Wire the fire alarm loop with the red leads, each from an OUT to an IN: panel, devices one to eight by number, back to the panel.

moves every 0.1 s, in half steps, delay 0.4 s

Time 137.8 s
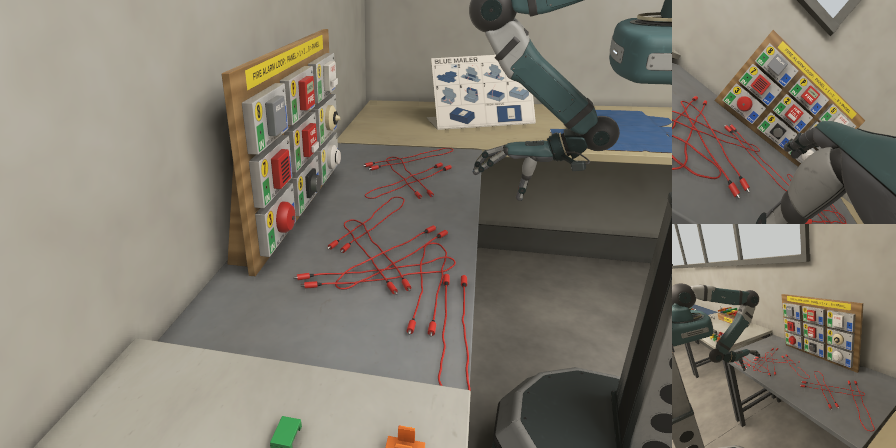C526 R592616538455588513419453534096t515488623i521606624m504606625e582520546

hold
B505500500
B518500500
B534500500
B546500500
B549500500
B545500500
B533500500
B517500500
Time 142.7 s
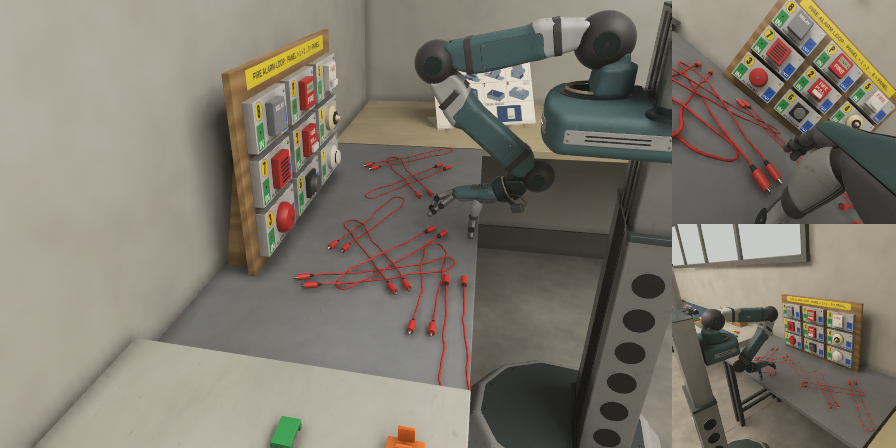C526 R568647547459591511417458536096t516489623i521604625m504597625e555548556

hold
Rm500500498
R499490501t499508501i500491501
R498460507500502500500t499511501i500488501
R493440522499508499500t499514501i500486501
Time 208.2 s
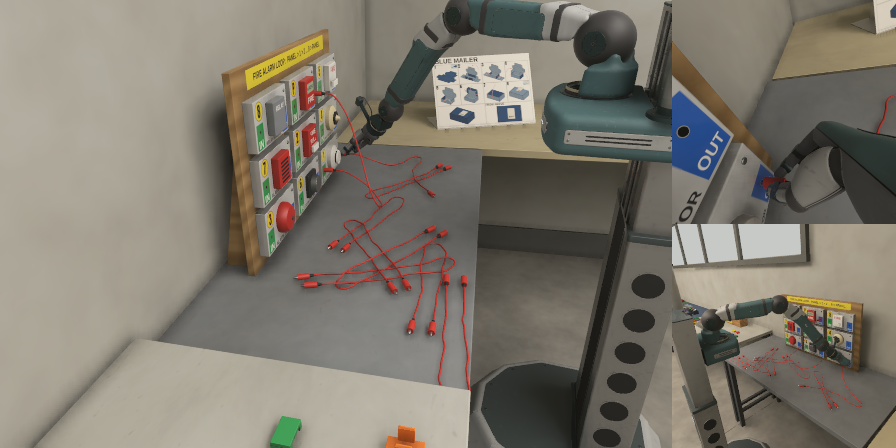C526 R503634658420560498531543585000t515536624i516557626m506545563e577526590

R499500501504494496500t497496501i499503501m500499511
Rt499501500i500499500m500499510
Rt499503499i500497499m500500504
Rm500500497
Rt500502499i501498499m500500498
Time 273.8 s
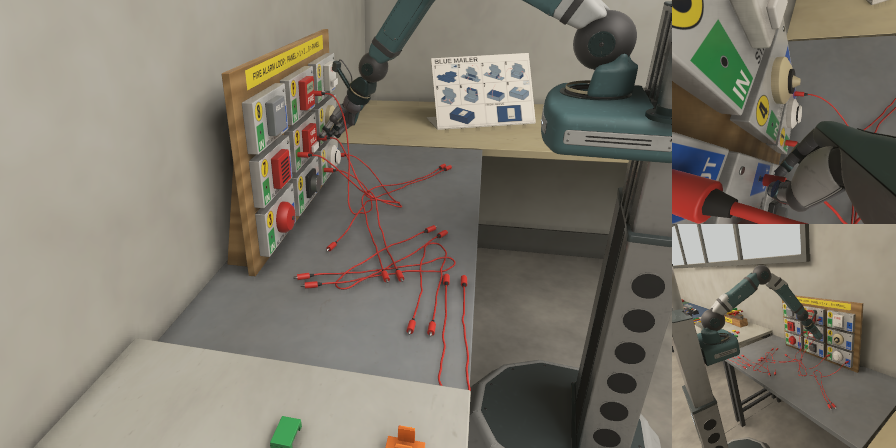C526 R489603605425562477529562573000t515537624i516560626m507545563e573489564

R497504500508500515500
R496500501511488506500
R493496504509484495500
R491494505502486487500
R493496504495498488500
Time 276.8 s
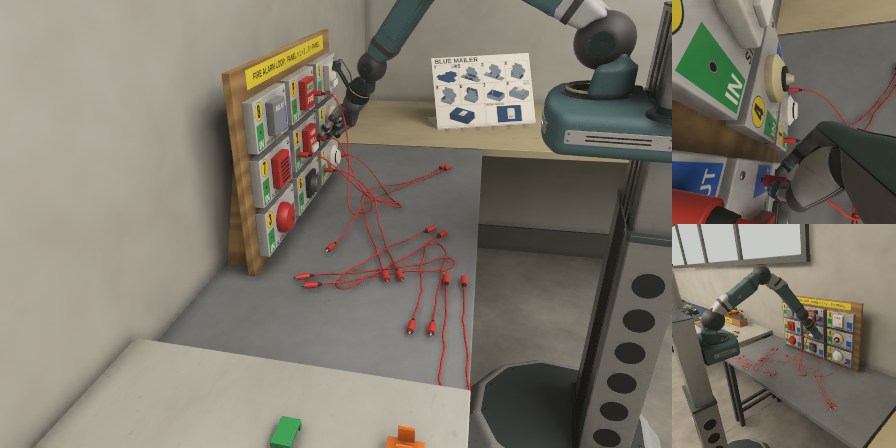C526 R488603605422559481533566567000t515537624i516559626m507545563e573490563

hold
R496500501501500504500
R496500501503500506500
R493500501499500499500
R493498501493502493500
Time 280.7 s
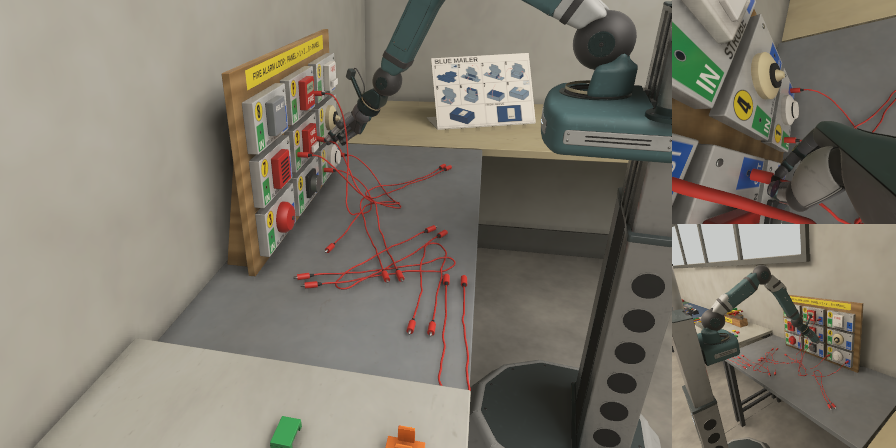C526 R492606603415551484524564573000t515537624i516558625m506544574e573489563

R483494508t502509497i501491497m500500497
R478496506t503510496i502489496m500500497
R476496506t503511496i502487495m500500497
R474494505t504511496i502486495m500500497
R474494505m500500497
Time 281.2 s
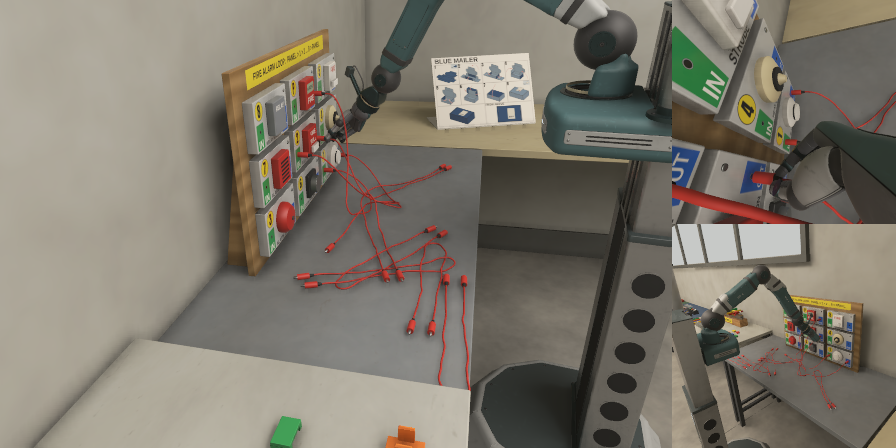C526 R491605604416551484524564573000t513540623i516558625m506544570e573489563

Rm500500497
hold
R474494502m500501498
hold
R476496503
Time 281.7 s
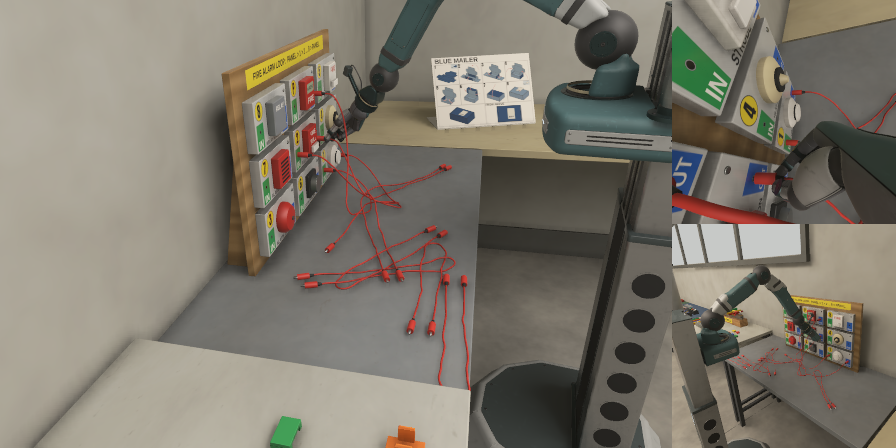C526 R491604605416552483525564573000t511542622i516559625m507544565e573490564

R474496505
R473494503t505507498i502488496
R471490504t504502500i501494499m500499501
R470494509501500504500t504501500m500499503
R473498509
R479506503m500499504
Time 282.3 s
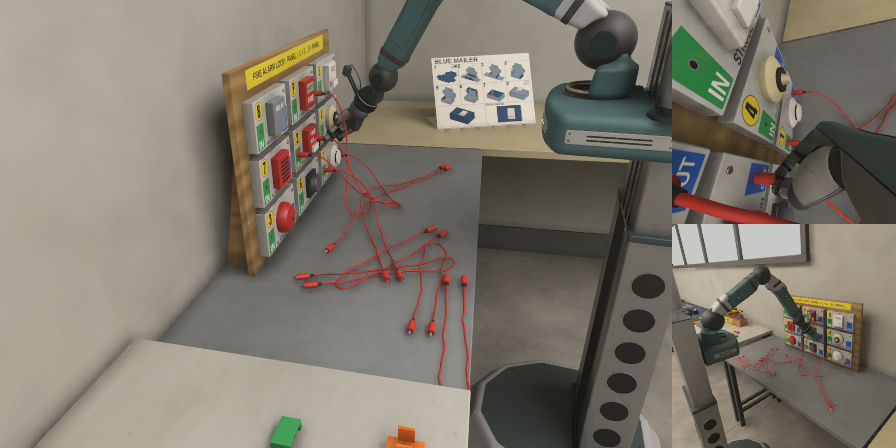C526 R490604605416552483525564573000t512542622i516559625m507545563e573490564

R482508501
R482504498
R480502496500498500500
R482500501t509504500
R486500505501500501500t509506499i502490497
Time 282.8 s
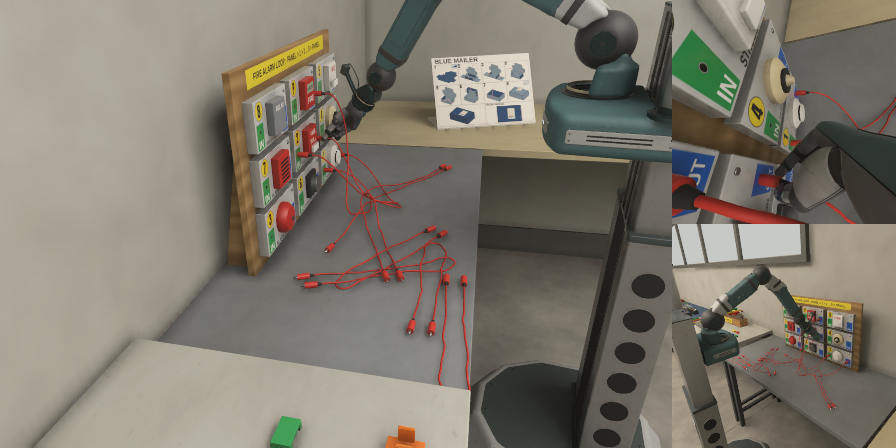C526 R488603605415551484524564573000t506539622i516560626m507544567e572490564

Rt504509497i502489496m500501499
Rt501510497i502488496
Rt501511497i502487496m500501498
Rt501512496i502486495
Rt501513496i502485495m500500498
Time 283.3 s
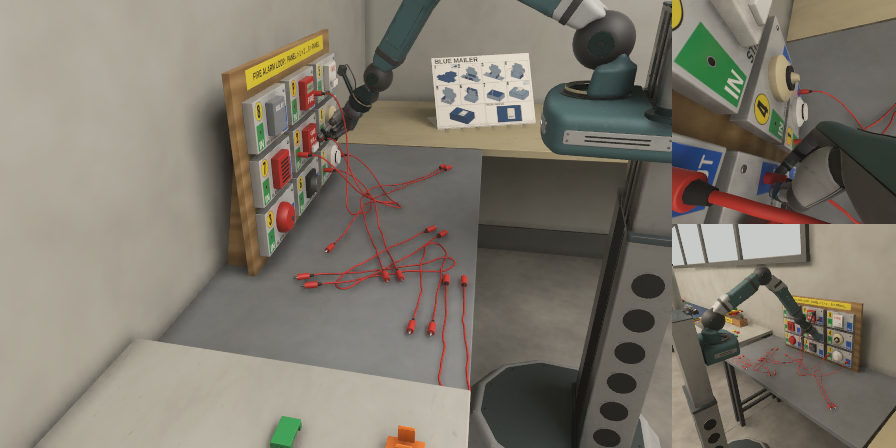C526 R486604605416551483524564573000t512537624i516561626m507543568e572491563

R499500499t501514495i502484494m500500498
R501500499t501511496i502488496
Rt501504499i501496499m500500501
Rt500499500i500501500
Rt500497500i500503500
Rt500495500i500505500
Rt502492500i500505499m500499503
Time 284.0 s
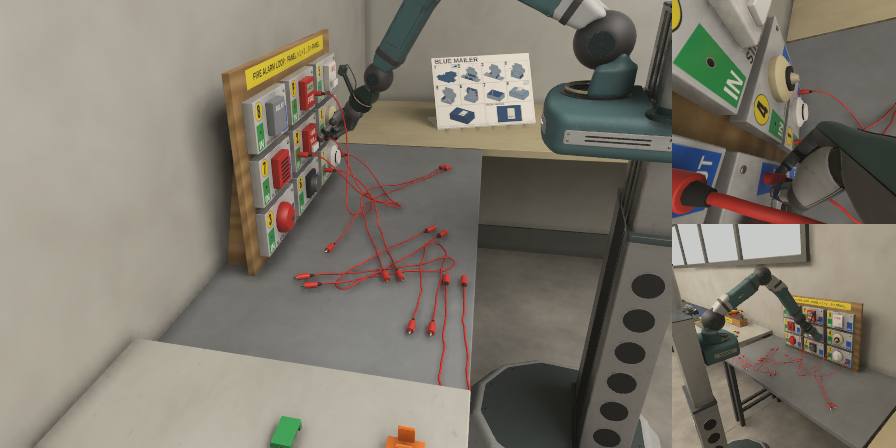C526 R486604605415551483524564573000t511538624i515561626m507545565e572491563

Rt503494501i500502500m500498504
Ri500499500m500500503
Rm500500502
Rt501499500m500500502
hold
Rm499500502
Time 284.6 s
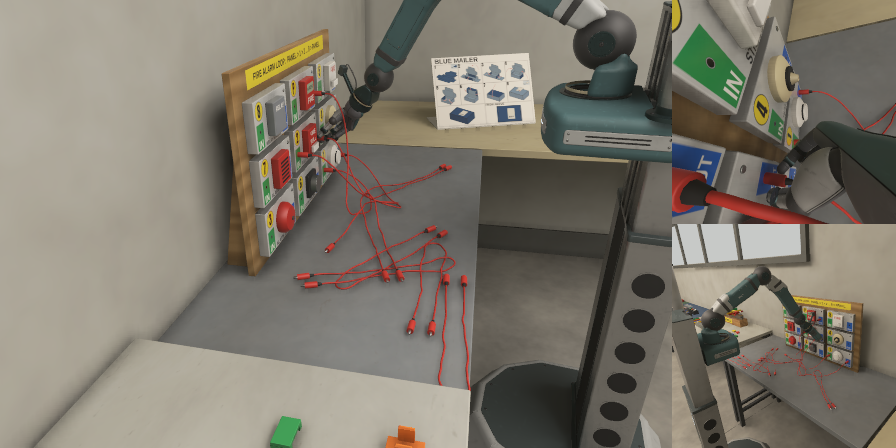C526 R487604605415551483524564573010t513530624i516567625m507543568e572491563

Rm499500502
R503498500m500500502
R517492501500502500500m500500502
R534484502500504500500
R548482499500504500500
R558482493500504500500
R569484483500504500500
R576488474501502499500
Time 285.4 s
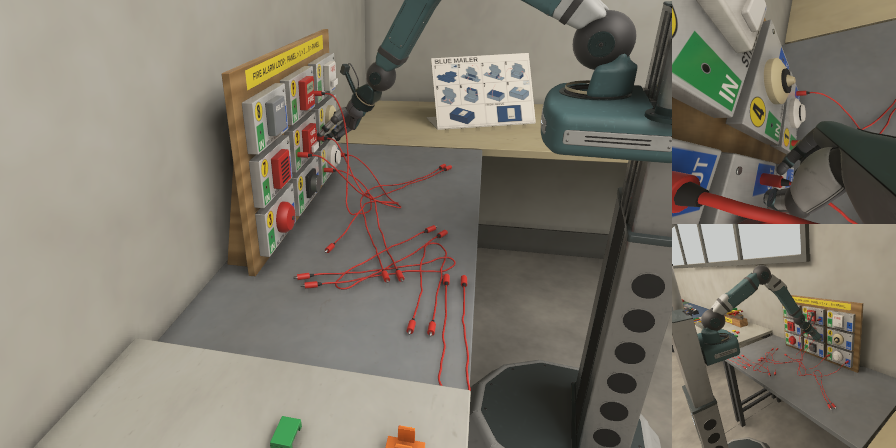C526 R489603605415551484524564573011t515528625i516565626m506543573e573489563

R574496462504494496500
R563502450510482493500i499501500
R548512434517468489500
R536520421523456487500t501499500
R529524411528448486500
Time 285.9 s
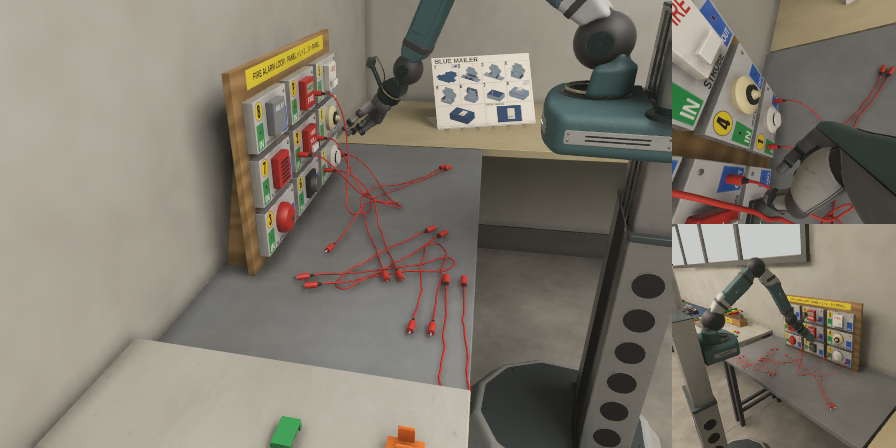C526 R505599602415551487527563573011t515528625i516565626m506543574e581479562

R524526408530442486500i500501500
R517530406532440484500
R508534408530440486500t500499500
R492538415529442487500
R478542423529444490500
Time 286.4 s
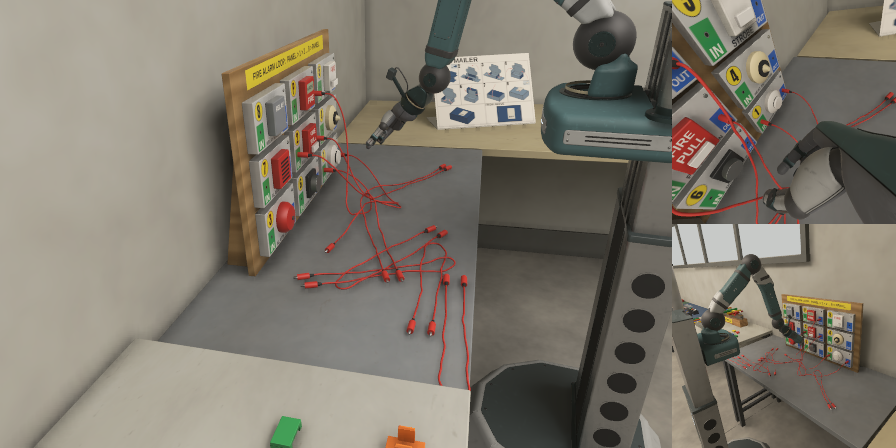C526 R520604580430565470502544590012t515527625i515566626m506543574e582475557

R462550429527446491500
R448556437526448493500
R435560443526450493500
R427562450524454494500
R427564456521458497500
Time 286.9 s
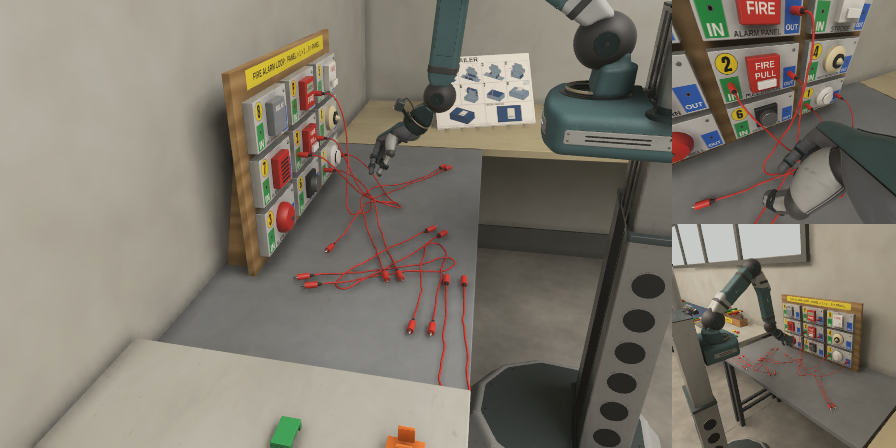C526 R520615558459582460455520587014t515526625i515567626m506543574e574480550

R432564459520464498500
R446562468513474499500
R461554478508484500500
R481532491
R496510498
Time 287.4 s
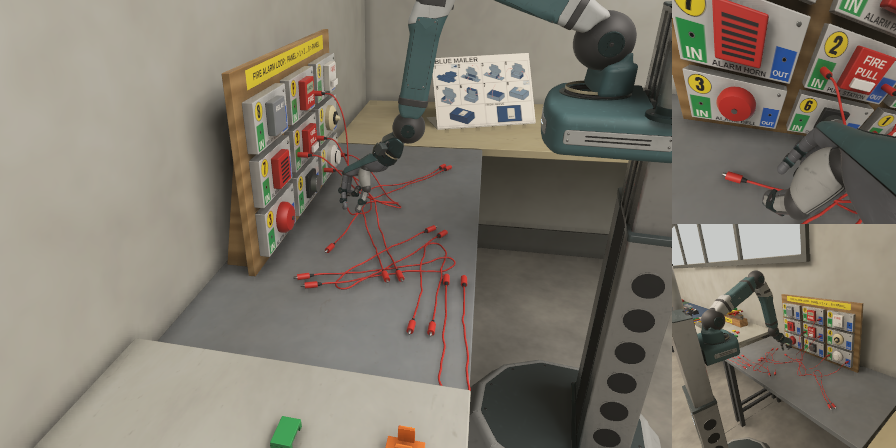C526 R503632544481593468422506563014t515526625i515567626m506543574e561496542

R500500500
R500498500500500500500
R500500500
hold
hold
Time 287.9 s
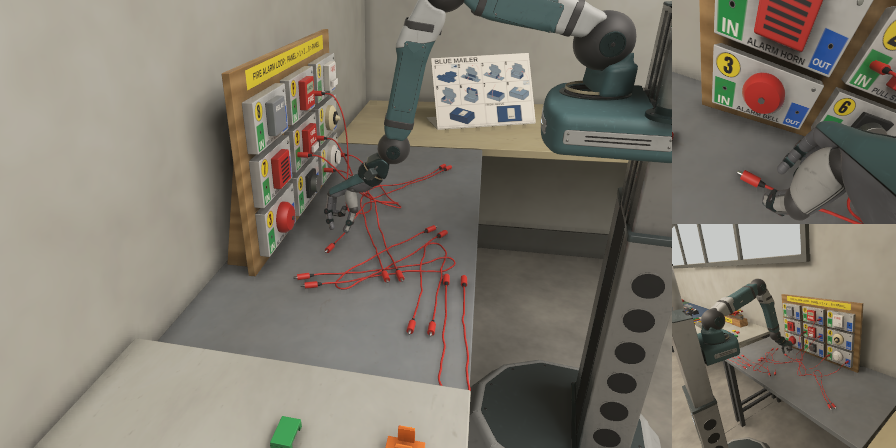C526 R496642541484594471416503554014t515526625i515567626m506543574e555508539

hold
R489512491500498500500
R478524482500496500500
R477528481500496500500
R481528485500496500500
R488526490
R493522495
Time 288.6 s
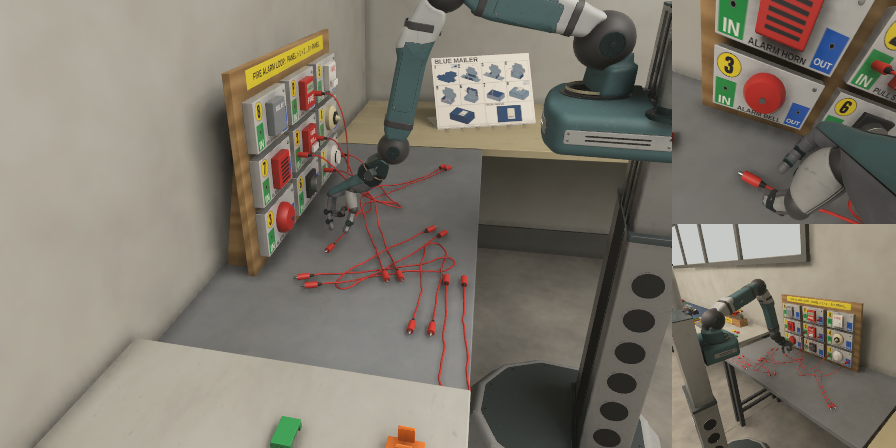C526 R495643540484594471416503554014t515526625i515567626m506543574e554509539

R497518497
R500514500
R500508500
hold
Rt500506500i500495500
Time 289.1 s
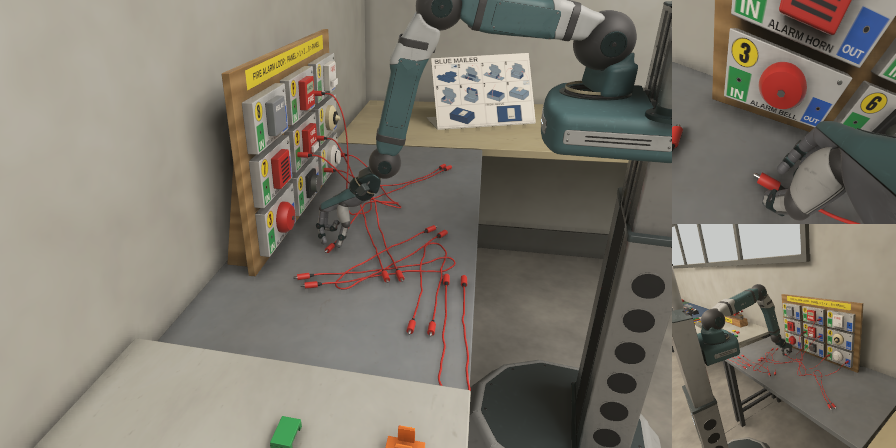C526 R491650536486594470414503551014t515526625i515567626m506543574e552517537

hold
Rt500506500i500495500
Rt500505500i501494500
Rt500505500i501494500
Rt500505500i501493500
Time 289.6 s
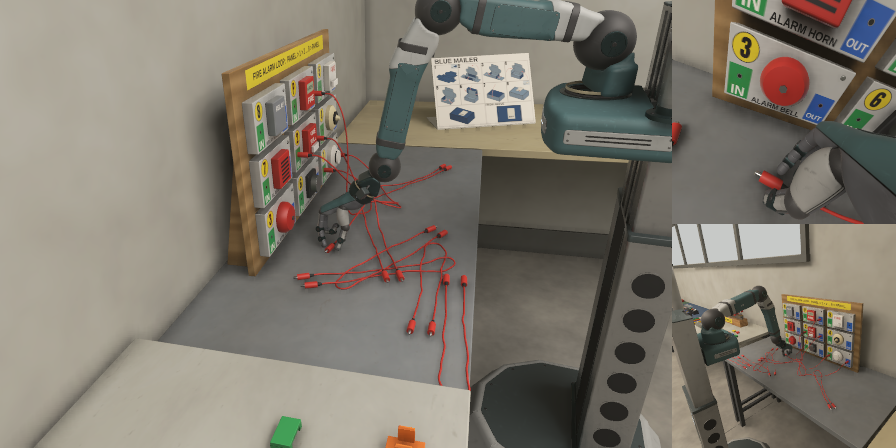C526 R490652536485594470414502551010t515529625i515565626m506543574e551519537

Rt500501499i500497499
Rt500503499i500495498m500500499
Rm500500498
Rm500500497
Ri500497499
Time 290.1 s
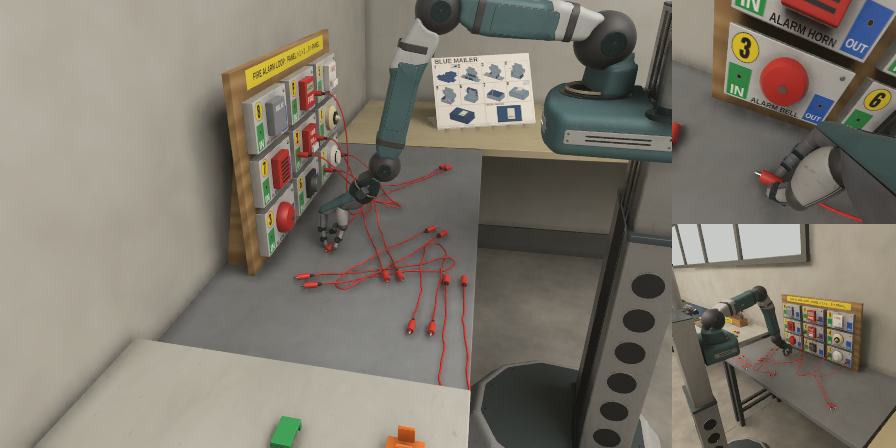C526 R490652536485594470414502551002t515535625i516560627m506543574e552519537

hold
hold
R501504501488516508500
R503504506477530519500
R503506506472534523500
R503508506471532524500
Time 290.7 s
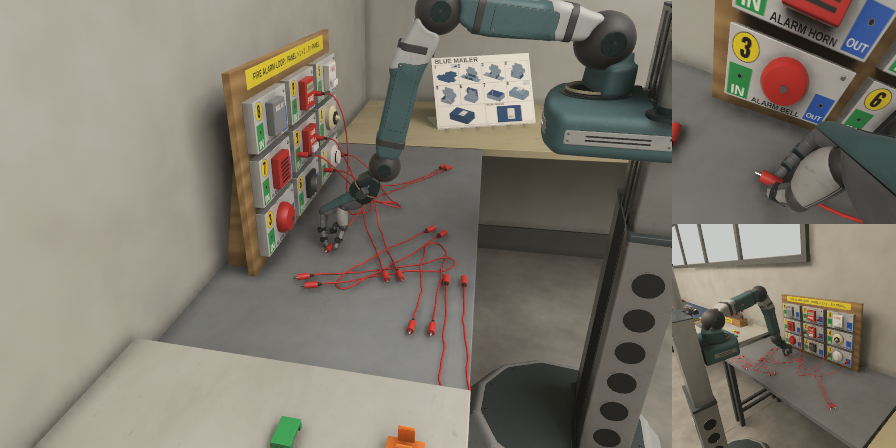C526 R490652536485594470414503551002t515534625i516559626m506543571e551519537

R503508506470530527500
R504508507472528531500
R504510507472526534500
R504510507472522534500
R501508504482514522500
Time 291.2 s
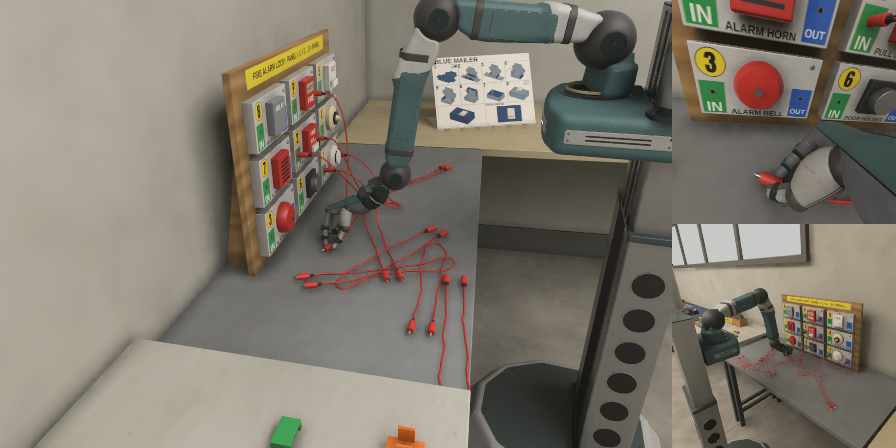C526 R490652537466585460426502567002t515534625i516559626m506543571e551523538

hold
hold
hold
Rt499508497i501495498m500500499
Rt500513496i502490497m500500497
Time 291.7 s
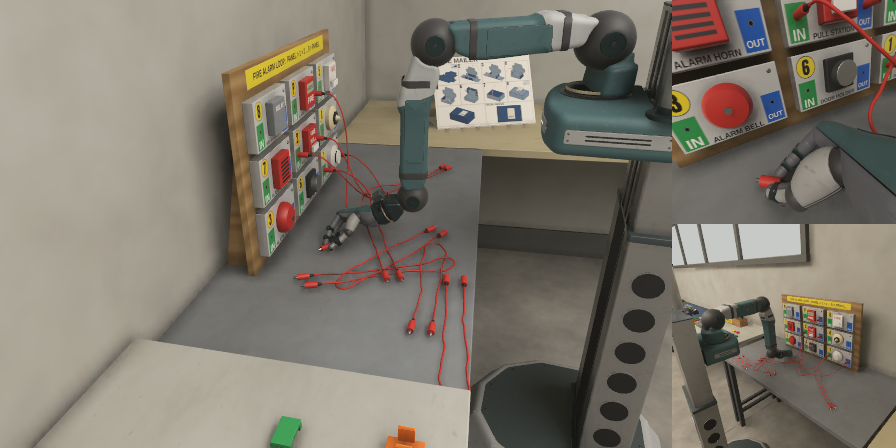C526 R490652537434559453443503582002t516534625i516559625m506543571e550536539

R501502501t500516495i502487496
R501498501t500515495m500500497
R501484501m500500497
R500468500m500500497
R501450499m500500497
R506442495494502500500
R515448484482506498500m500501498
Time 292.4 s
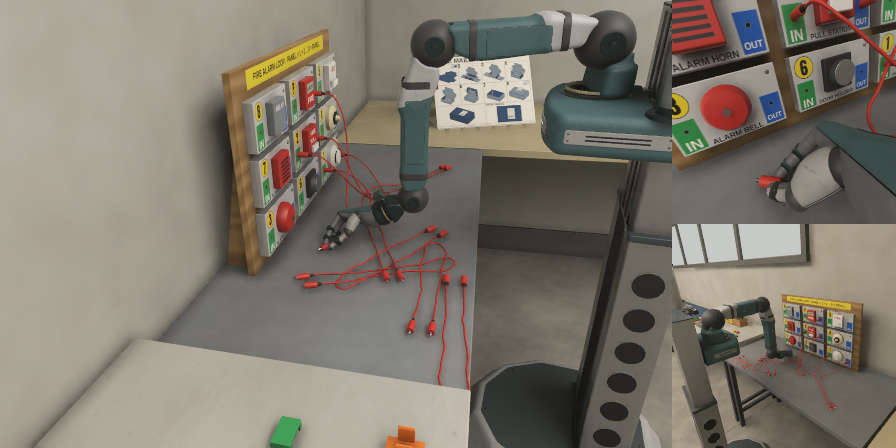C526 R490652538434558453443503582001t515535624i516558626m506544568e550536539

R525458474472510496500
R533464467465514494500
R536468462461516493500
R536470459459516491500
R534472460459518491500
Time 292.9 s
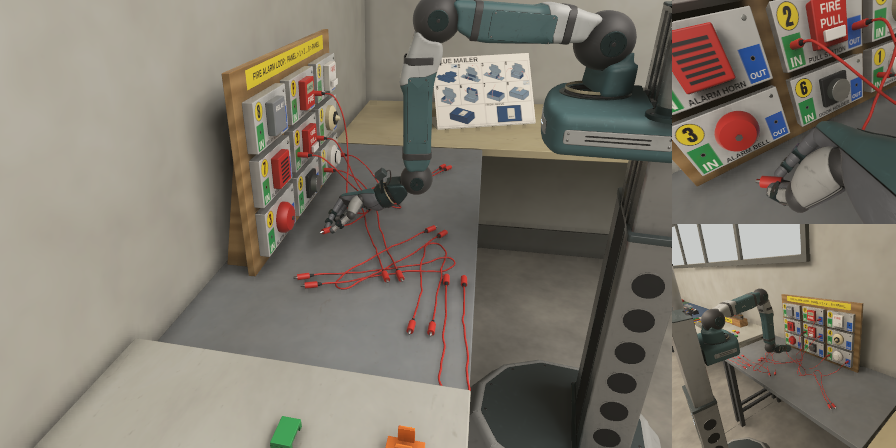C526 R492639535433555450446511584001t515536624i516558626m506544564e551523538

R531476460461518490500
R524482461464518490500
R520486463464518490500
R514490462462520488500
R509496465464522487500
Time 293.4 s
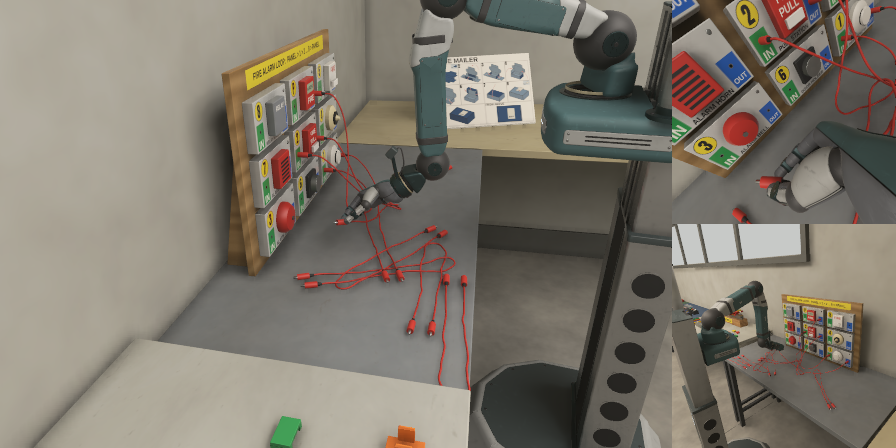C526 R501630525428540444462545581001t515536624i516558626m506545564e553511532

R504502466465522486500
R500506467465524486500
R496506469468524486500
R488508473471522486500
R481508479475522488500
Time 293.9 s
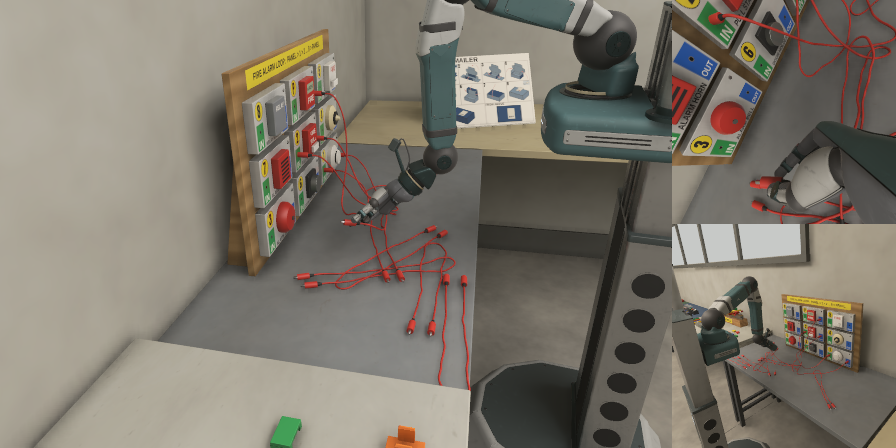C526 R505627516421529446483574565001t515536624i516558626m506545564e555504524

R471510489481518491500
R461510495488514492500
R452510504492512494500
R444510510494510497500
R438510516
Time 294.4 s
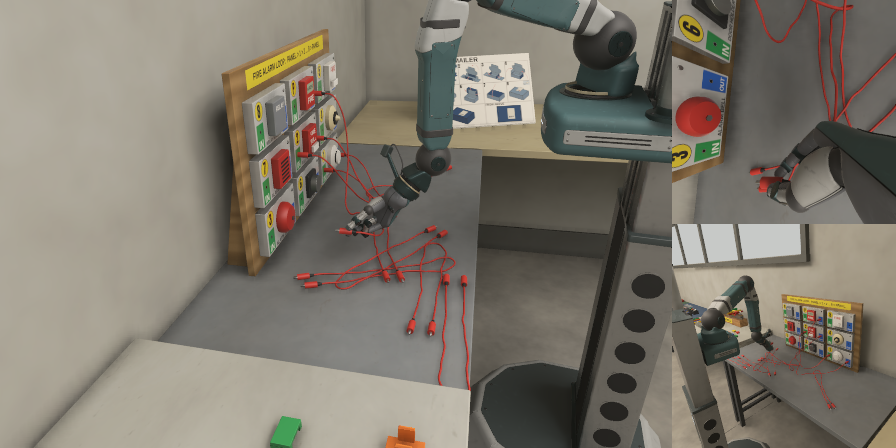C526 R502629509413525457505590543001t515536624i516558626m506545564e557503518

R435510518500504500500
R434510520500504500500
R435512521500504500500
R435512521500504500500
R438508518500504500500
